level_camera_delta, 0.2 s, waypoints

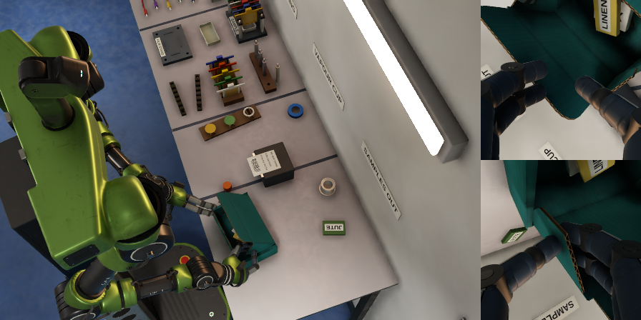R -52 1725 584, 42 56 71, -65 -36 67, 0, tips 0 -8 144, 12 6 146, -12 10 146. L -181 1640 699, 84 53 -13, -36 72 60, 24, tips 0 21 145, 12 -19 147, -12 -20 147. Base. Camera 2707, -4 88 47, 100 5 0

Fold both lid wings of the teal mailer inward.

R500501500500500500500t500509497i500487493m500489495 L513475473470480504501t500501500i500500499m500500500 B500500500
